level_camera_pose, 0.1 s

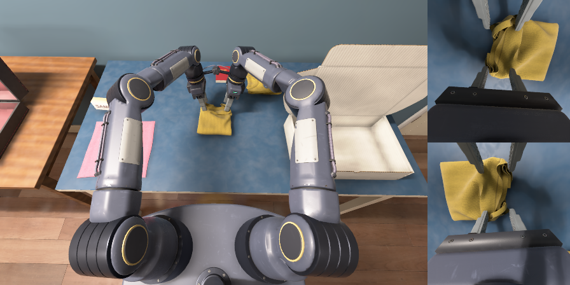R 58 690 587, -23 96 -17, 0 18 98, 48. L -41 691 589, 22 96 -18, -3 -17 -98, 48. Base. Head 0 60. Camera 736, 0 87 49, 100 0 0
R515673397477596483500518598048 L490673397522596482497483402048 B500500500 E500500

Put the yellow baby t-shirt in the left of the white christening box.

R514673397477596483500518598048 L490673398522596483497483402048
